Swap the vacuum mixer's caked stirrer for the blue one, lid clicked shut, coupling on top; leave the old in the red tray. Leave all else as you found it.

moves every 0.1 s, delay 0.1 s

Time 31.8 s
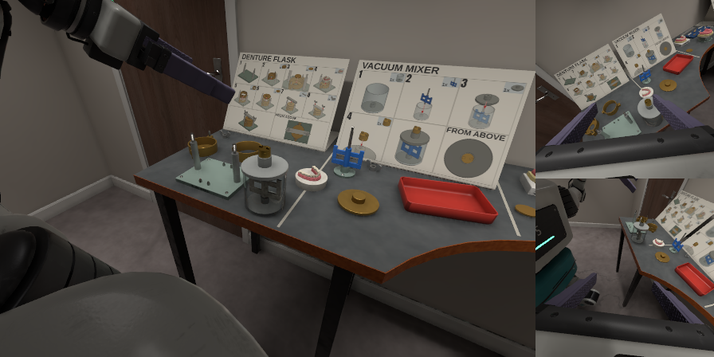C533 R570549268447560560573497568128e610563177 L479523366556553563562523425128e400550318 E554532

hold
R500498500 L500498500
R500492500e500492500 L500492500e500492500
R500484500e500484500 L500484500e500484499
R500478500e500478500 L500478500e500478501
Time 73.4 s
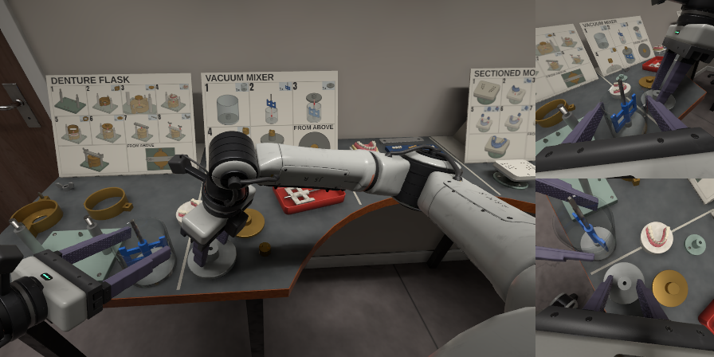C538 R475610333473595518555500583054e566561330 L446599331543538582589500454095e381561211 E470537

hold
R500500500500500500460
R500500500500500500460
R500500500500500500460
hold
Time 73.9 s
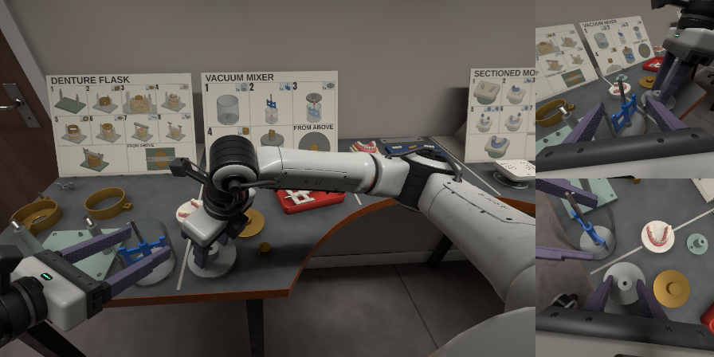C538 R475611333473595518555500583037e566562330 L446599331543538582589500454095e381561211 E470537

R500500500500500500463
hold
R500499500
R500494500
R500487500
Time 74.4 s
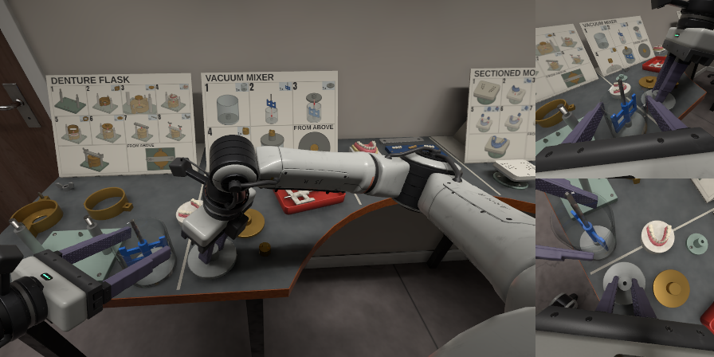C538 R475611333473595518555500583029e566562330 L446599331543538582589500454095e381561211 E470537

R500475500
R500463500
R497455499
R494453499
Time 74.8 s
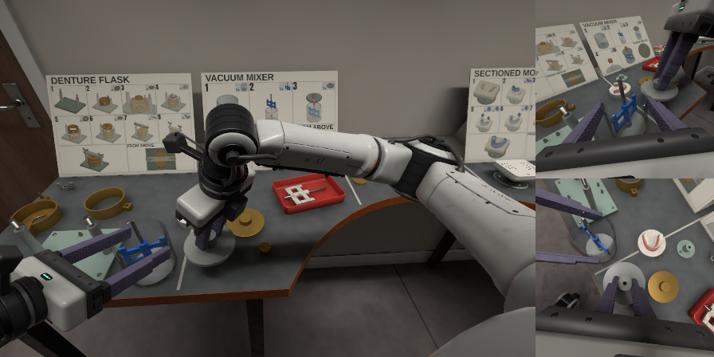C538 R475596333473595518555500583029e563555332 L446599331543538582589500454095e381561211 E470537

R488454498
R481456497
R472462496e470465501
R465469496e465467497
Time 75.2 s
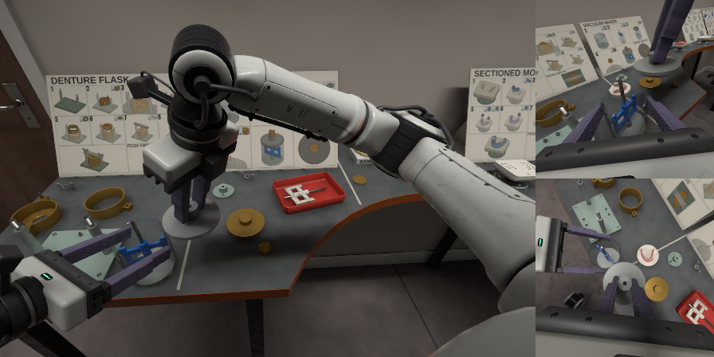C538 R468578332473595518555500583029e555547333 L446599331543538582589500454095e381561211 E470537

R459478495e459477493
R456488494
R462498495
R471504496
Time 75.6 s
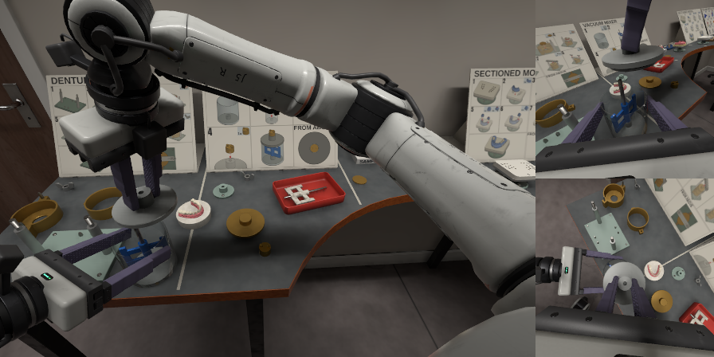C538 R451571330474595518555500583029e538536330 L446599331543538582589500454095e381561211 E470537

R484507498
R494507500
R499504500
hold
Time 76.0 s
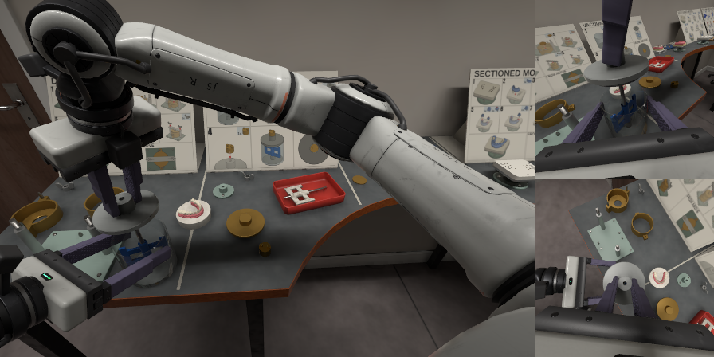C538 R444573329473595518555500583029e532536328 L446599331543538582589500454095e381561211 E470537

R500500500
hold
R500501500
R501505500
R501510500499500500500
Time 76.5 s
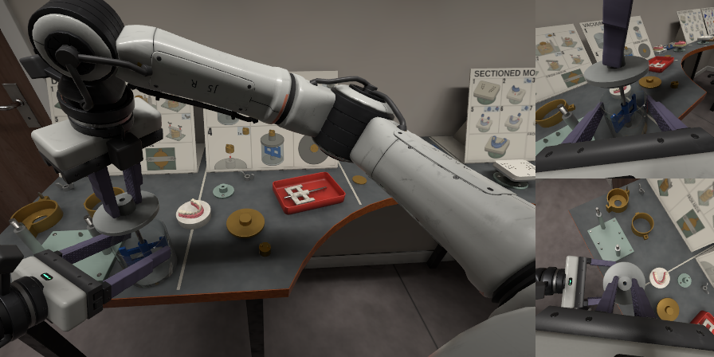C538 R444574329473595518555500583029e532536328 L446599331543538582589500454095e381561211 E470537

R501513500
R500515500
R500519499
R500522499
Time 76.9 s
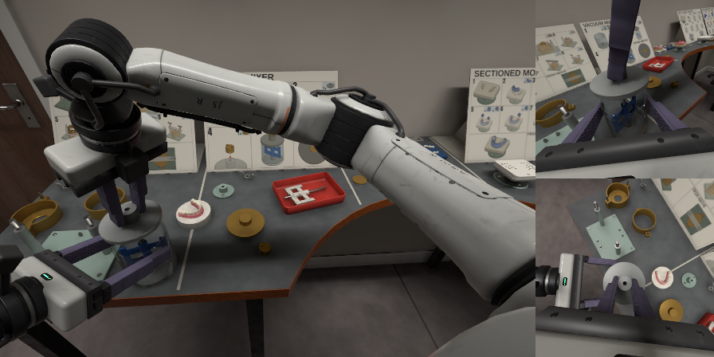C538 R445582329473595517555500583029e533541329 L446599331543538582589500454095e381561211 E470537

R500518500
R500515500
R500513500
R500512500
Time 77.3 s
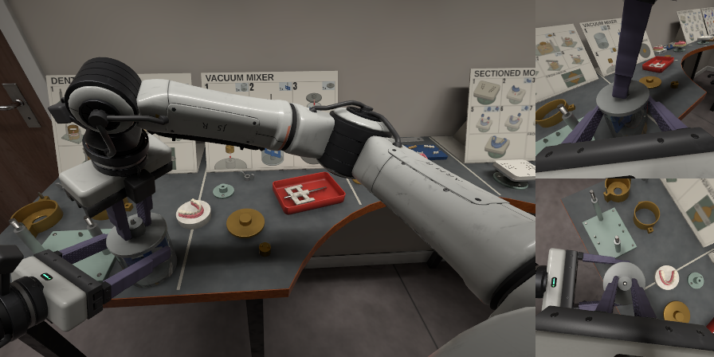C538 R444588329473595518555500583029e534544329 L446599331543538582589500454095e381561211 E470537

R500513500
R500515500
R500515500
R500514500
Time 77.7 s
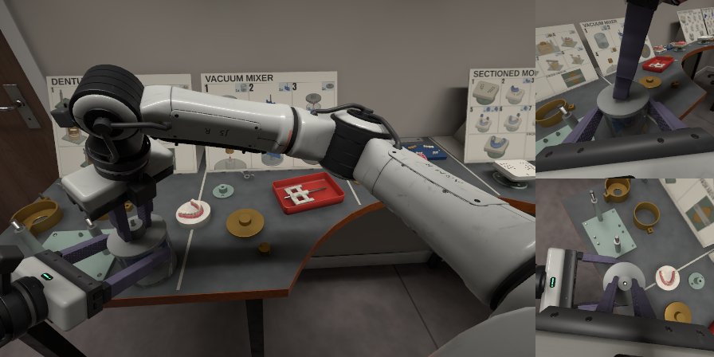C538 R444589329472594519556500583029e534545330 L446599332543538582589500454095e380561212 E470537

R500510500
R501506500
R500503500
R500500500
hold
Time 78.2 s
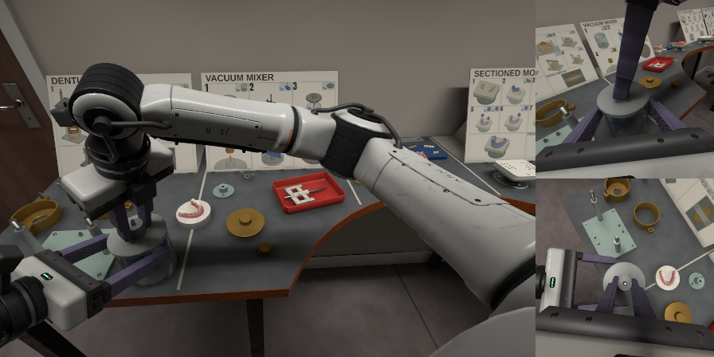C538 R444588329472594518556500583029e534544329 L446599331543538582589500454095e381561211 E470537

hold
R500500500500500499525
hold
hold
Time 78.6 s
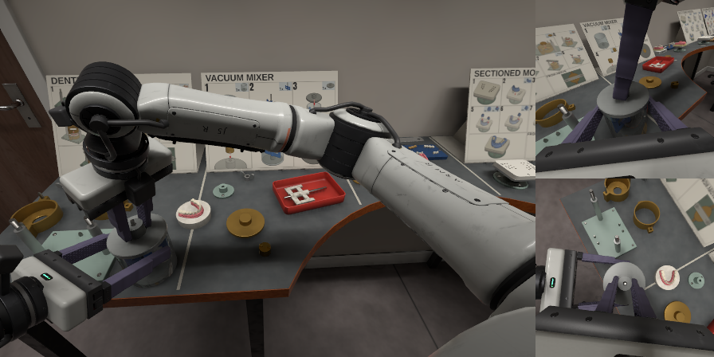C538 R444588329473595518556500583039e534544329 L446599331543538582589500454095e381561211 E470537

hold
hold
hold
R500497500
R500491500
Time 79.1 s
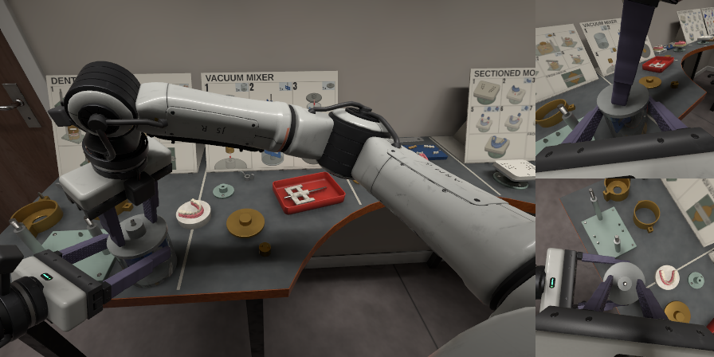C538 R444588329474595518556500583054e534544329 L446599331543538582589500454095e381561211 E470537

R505485501500501500494
R512481502500503500500
R524484504499505500500
R538493506499508500500
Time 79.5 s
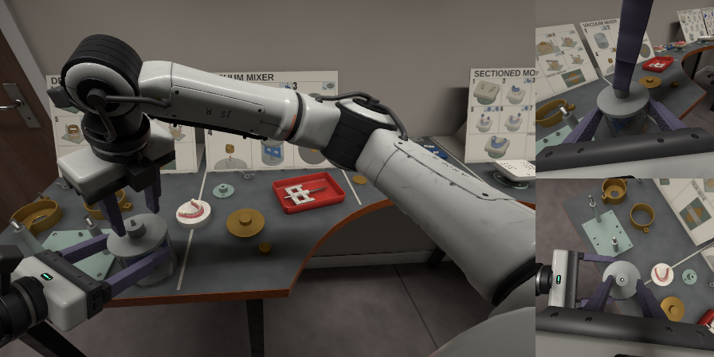C538 R448581330474595519558500581054e535541329 L446599331543538582589500454095e381561211 E470537

R547502508500510500500
R550510508500511499500
R549514508499512499500
R548517508499513499500
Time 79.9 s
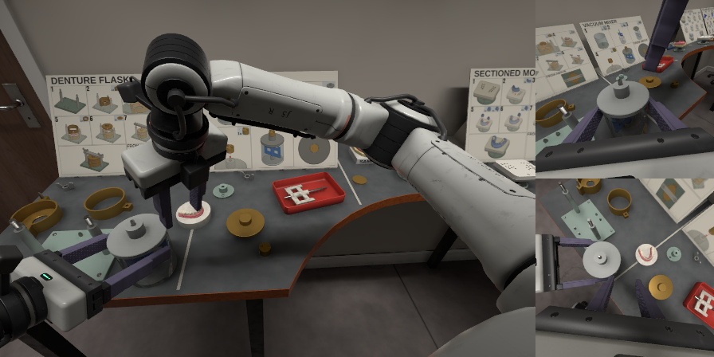C538 R468583333477595522570500572048e551543333 L446599331543538582589500454095e381561211 E470537

R548520508499513499500
R547523508499513499500
R544526508499512499500
R541529507499511499500
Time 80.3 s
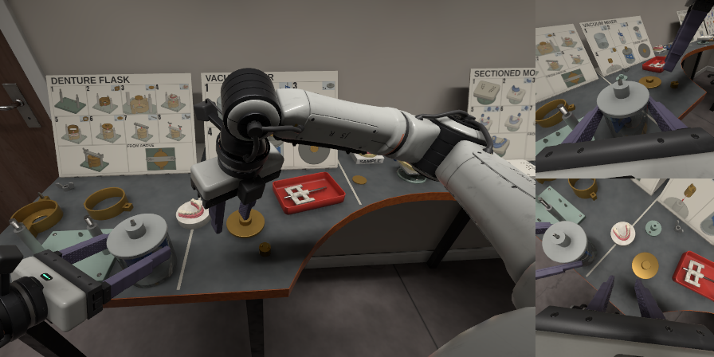C538 R492594337482595526584501555048e575549331 L446599331543538582589500454095e381561211 E470537

R534529505500509499500
R524528503500507499500
R513523502500504499500
R506515501500502499500
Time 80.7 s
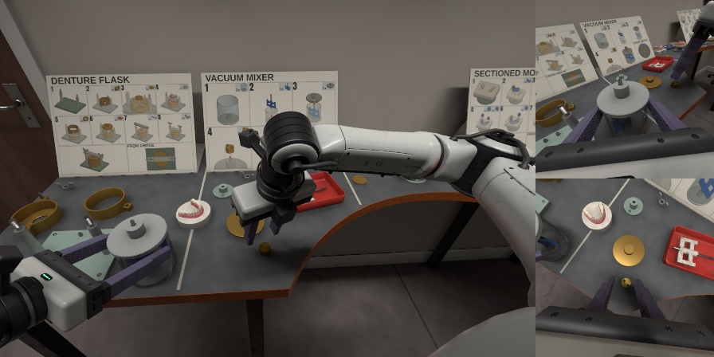C538 R503605338486595527589500545048e586554327 L446599331543538582589500454095e381561211 E470537

R501507500
R500502500
hold
hold
R500505500
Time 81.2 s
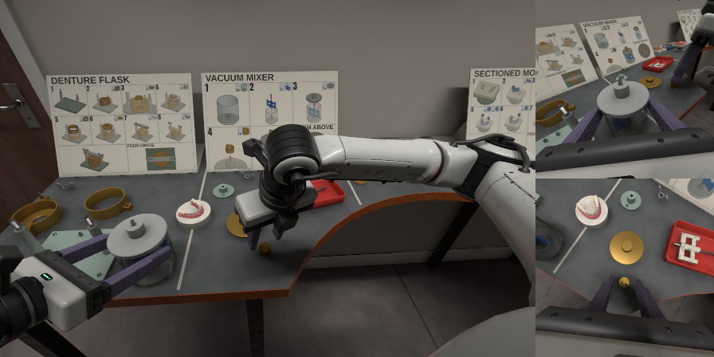C538 R503607338486595527589500545048e586554327 L446599331543538582589500454095e381561211 E470537

R500511501
R500515501
R500516500
R500513500
